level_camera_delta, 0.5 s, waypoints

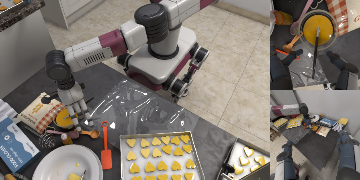R -355 434 776, 14 45 -88, -99 12 -9, 126, tips 0 -75 145, 23 74 147, 0 74 147, -23 74 147. L -220 697 417, 5 100 -5, -45 7 89, 65, tips 0 42 141, 23 -102 129, 0 -41 143, -23 -103 129. Camera 755, 0 81 59, 100 0 0

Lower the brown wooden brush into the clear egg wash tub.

R500500500 L512442509496500508501t500501500i500500500m500500500r500500500
